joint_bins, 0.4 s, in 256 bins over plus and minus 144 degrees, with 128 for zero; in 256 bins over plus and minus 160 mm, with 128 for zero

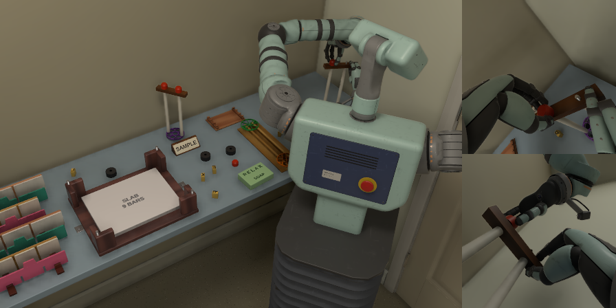R joints 53 2 -48 61 -99 -53 153, 616 122 198, 90 45 0, 0 0 100, 2, tips 13 28 104, 13 47 106, 5 38 53. L joints 100 50 -79 90 110 -124 151, 581 183 223, 0 0 -100, -65 -76 0, 18, tips 13 -23 105, 20 -53 106, 5 -55 105. Torso joints 252. Base. Camera -1104 -79 1221, 70 28 -66, 37 -93 0

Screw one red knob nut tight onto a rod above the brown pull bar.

128 128 128 128 128 128 128 0 128 128 128 128 128 128 128 128 128 116 135 142 137 112 148 85 1 128 121 126 128 131 127 128 131 127 128 128 128 128
